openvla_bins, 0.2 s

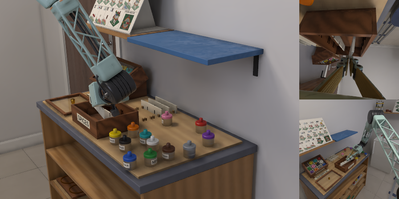R -209 1 1665, -33 12 94, -93 15 -34, 4. Base. Camera 1480, -4 -94 -33

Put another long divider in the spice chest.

129 138 132 127 98 117 0 128 128 128
